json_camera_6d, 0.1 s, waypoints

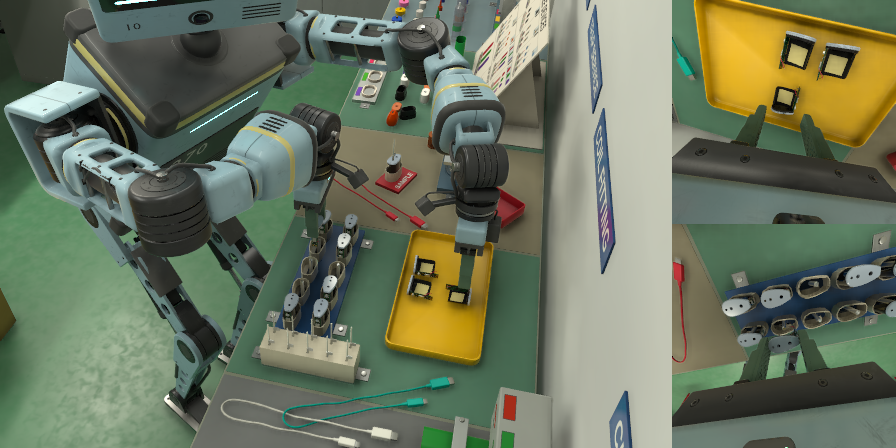R -36 -3 1236, 0 74 67, -24 65 -72, 40. L 229 85 1174, -1 85 53, 26 -51 82, 49. Base. Camera 1720, 0 -74 -67
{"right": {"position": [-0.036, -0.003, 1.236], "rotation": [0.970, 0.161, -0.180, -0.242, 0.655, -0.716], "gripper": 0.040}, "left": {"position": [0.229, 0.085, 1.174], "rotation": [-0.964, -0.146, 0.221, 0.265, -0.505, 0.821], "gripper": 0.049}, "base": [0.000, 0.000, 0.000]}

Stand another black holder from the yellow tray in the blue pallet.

{"right": {"position": [-0.035, 0.009, 1.246], "rotation": [0.970, 0.161, -0.180, -0.242, 0.655, -0.716], "gripper": 0.034}, "left": {"position": [0.229, 0.104, 1.186], "rotation": [-0.964, -0.146, 0.221, 0.265, -0.505, 0.821], "gripper": 0.049}, "base": [0.000, 0.000, 0.000]}
